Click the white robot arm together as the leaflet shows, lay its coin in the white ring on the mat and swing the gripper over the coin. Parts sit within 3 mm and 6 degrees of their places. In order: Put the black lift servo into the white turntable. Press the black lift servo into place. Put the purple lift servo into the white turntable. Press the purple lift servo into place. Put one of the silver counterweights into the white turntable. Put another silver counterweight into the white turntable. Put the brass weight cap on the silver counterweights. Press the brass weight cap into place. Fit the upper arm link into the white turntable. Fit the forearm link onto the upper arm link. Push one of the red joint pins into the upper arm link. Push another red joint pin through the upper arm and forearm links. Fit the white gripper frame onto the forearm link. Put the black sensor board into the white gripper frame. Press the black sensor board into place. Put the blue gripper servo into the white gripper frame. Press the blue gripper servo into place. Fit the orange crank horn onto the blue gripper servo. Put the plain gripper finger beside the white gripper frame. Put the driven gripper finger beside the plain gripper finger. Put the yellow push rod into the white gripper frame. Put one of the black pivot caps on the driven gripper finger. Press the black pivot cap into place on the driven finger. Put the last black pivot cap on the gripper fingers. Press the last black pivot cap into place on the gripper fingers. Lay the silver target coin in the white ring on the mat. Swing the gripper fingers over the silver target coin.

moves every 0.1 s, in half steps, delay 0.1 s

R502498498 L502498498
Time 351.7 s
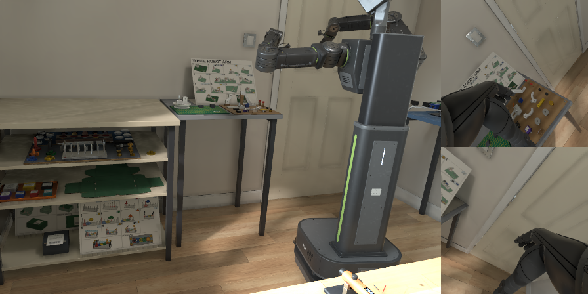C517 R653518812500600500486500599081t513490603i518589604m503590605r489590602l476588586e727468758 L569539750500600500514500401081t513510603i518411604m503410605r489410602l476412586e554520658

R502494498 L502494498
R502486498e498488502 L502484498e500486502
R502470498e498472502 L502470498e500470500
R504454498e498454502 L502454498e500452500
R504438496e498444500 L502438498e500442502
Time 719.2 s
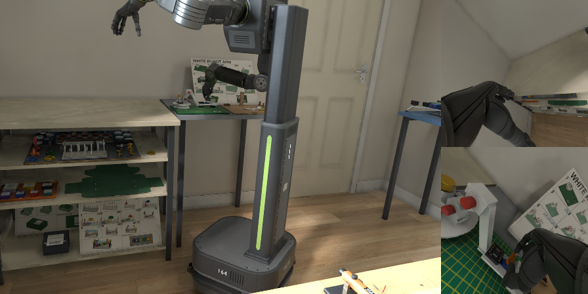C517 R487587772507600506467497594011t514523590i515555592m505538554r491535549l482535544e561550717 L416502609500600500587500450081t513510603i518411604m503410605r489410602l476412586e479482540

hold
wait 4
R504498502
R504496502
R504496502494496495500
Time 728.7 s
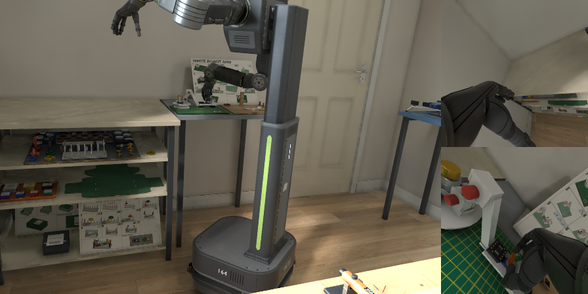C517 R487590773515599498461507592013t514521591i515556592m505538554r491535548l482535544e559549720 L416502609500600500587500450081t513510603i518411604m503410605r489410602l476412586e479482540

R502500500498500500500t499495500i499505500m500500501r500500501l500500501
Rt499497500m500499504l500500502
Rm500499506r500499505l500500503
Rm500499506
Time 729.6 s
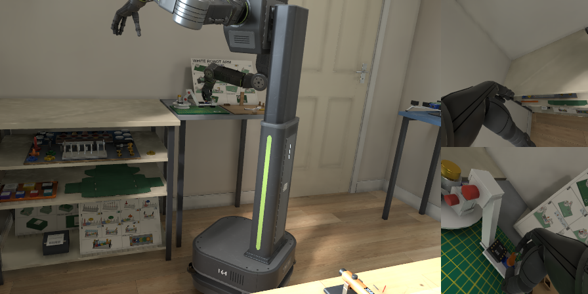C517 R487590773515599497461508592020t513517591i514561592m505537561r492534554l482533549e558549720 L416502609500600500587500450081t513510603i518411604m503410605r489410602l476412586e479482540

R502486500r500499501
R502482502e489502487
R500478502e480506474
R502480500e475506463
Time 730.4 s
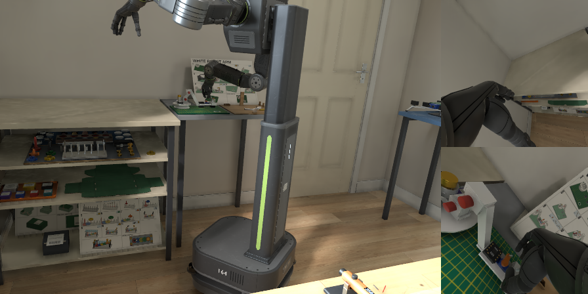C517 R487586773515599497461508592020t513517591i514561592m505537562r492533555l482532550e555550716 L416502608500600500587500450081t513510603i518411604m503410605r489410602l476412586e479482540

hold
hold
R502498500
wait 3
Ri500501500
Rt500499503i499503504
Rt501492510i499512511
Rt501481513i499521512
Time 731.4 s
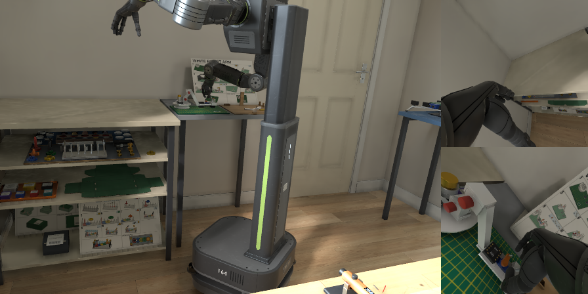C517 R487586773515599497461508592020t513517591i513562593m505537562r492533555l482532550e555550715 L416502609500600500587500450081t513510603i518411604m503410605r489410602l476412586e479482540

Rt500477510i500523507
Rt500481503
Rt499490499
Rt499495499
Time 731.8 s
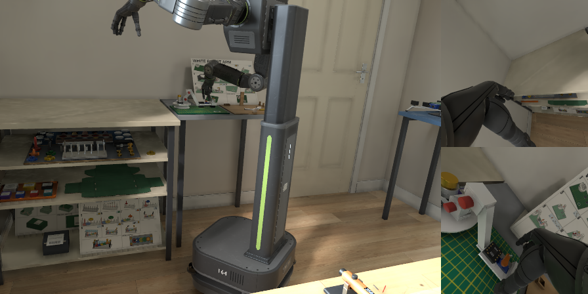C517 R487586773515599498461508592056t514494604i512588604m505537562r492533555l482532550e555550715 L416502609500600500587500450081t513510603i518411604m503410605r489410602l476412586e479482540

hold
hold
R512492503500494500500t500508501i500498501
R524486502500486500500t500514501i500492501
R550482505502468500500t500516501i500489501
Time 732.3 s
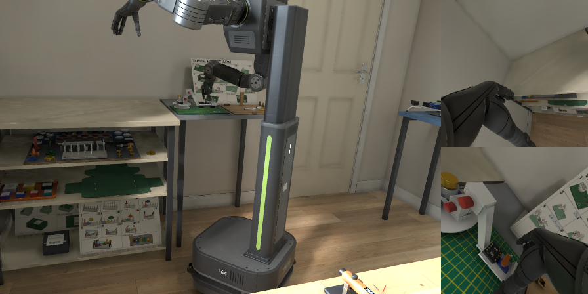C517 R487586773515599498461508592059t513491603i513589604m505537562r492533555l482532550e555550715 L416502609500600500587500450081t513510603i518411604m503410605r489410602l476412586e479482540

R570484503502452502500t500513500i500489500
R586488502504438502500t500513500i500488500
R592492503504430502500t500514500i500487500
R592494503504426502500t500507500i500487500
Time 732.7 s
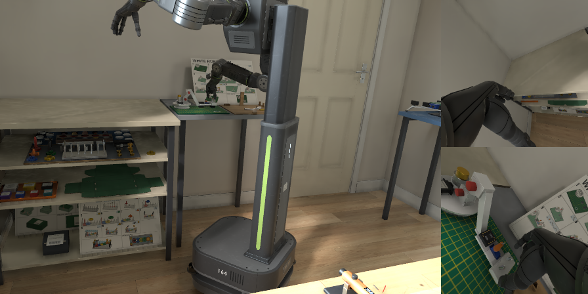C517 R496583773515599502442507581035t513508604i513575605m505537562r492533555l482532550e568549718 L416502609500600500587500450081t513510603i518411604m503410605r489410602l476412586e479482540

R588496502504424502500t500503500i500489500
R584496502504424502500t500501500i500495500
R584496502504424502500t500502500i500497500
R584498502502424504500t499500500i500501500
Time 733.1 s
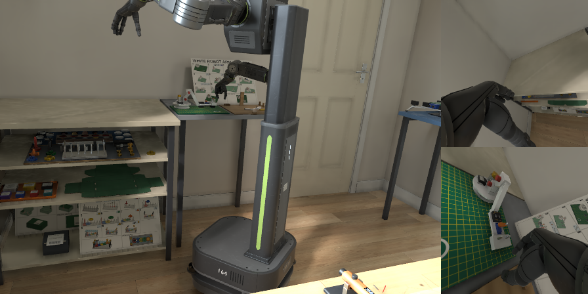C517 R510583774512599510415505552020t513516604i513561605m505537562r492533555l482532550e591541724 L416502609500600500587500450081t513510603i518411604m503410605r489410602l476412586e479482540

R582500502502424504500t500510498i501489498m500500499r500500499l500500499
R582502502500424504500t500502500i500499500m500500501r500501500l500501500
R582504504500424504500t501510498i501491498m500500499r500500499l500500499
R584506504500424504500t500497501i499505501m500500501r500500501l500500501e549366579
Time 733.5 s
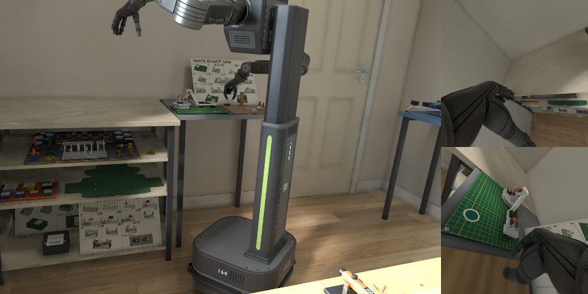C517 R522583774505599516401503514011t513522604i513555604m505536562r492534555l482533550e609524735 L416501609500600500587500450081t513510603i518411604m503410605r489410602l476412586e479482540

R588510508499426506500e533394557
R590516509499426506500i499505501
R587524510501428506500
R576532507501436506500
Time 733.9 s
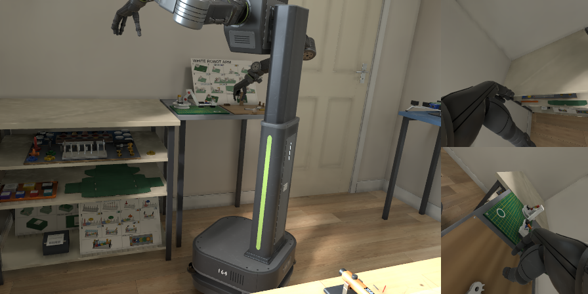C517 R535584774497599516404501473015t513520605i513559605m505536563r492534556l482533550e616507744 L416502609500600500587500450081t513510603i518411604m503410605r489410602l476412586e479482540

R560540506499446506500
R540540502500462504500
R522536500498476502500
hold
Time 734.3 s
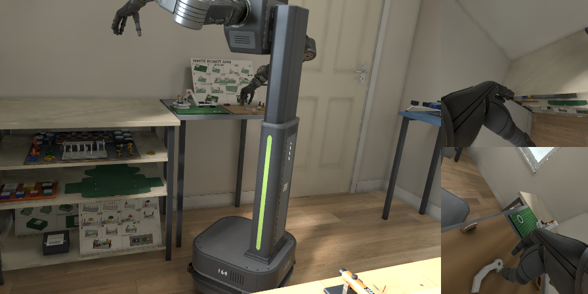C517 R545590775489598514417498445016t513519605i513559605m505536563r492534556l482533551e615509743 L416501609500600500587500450081t513510603i518411604m503410605r489410602l476412586e479482540

R502512500500494500500
hold
hold
hold
